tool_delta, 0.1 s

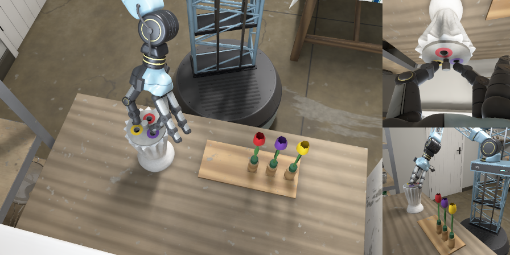R -190 918 502, -23 81 -53, 90 -3 -44, 33, tips 0 -29 175, 30 121 160, 0 27 178, -30 121 160. Camera 1152, -5 88 46, 100 6 0

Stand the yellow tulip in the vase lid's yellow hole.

R501500495t500500500i500503497m500500500r500503497
